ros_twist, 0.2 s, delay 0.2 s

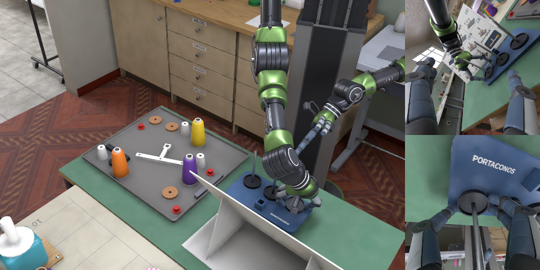R 545 27 856, -32 -6 -95, 3 -100 5, 54, tips 0 -35 145, 12 36 146, -12 36 147. L 388 20 970, 96 -26 -8, -19 -40 -90, 126, tips 0 75 145, 12 -74 147, -12 -74 147. Base. Camera 1405 45 1787, -73 -27 -63, -35 94 0

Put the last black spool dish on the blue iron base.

right_twist: {linear: {x: -0.004, y: 0.001, z: 0.117}, angular: {x: 0.00, y: 0.01, z: -0.08}}
right_gripper: {position: 0.062}
right_thumb: {thumb_x: 0.000, thumb_y: 0.000, thumb_z: 0.000}
right_index: {index_x: 0.000, index_y: -0.006, index_z: 0.000}
right_middle: {middle_x: 0.000, middle_y: 0.000, middle_z: 0.000}
left_twist: {linear: {x: 0.000, y: 0.000, z: 0.000}, angular: {x: 0.00, y: 0.00, z: 0.00}}
left_gripper: {position: 0.126}
left_thumb: {thumb_x: 0.000, thumb_y: 0.000, thumb_z: 0.000}
left_index: {index_x: 0.000, index_y: 0.000, index_z: 0.000}
left_middle: {middle_x: 0.000, middle_y: 0.000, middle_z: 0.000}
cmd_vel: {linear: {x: 0.000, y: 0.000}, angular: {z: 0.00}}
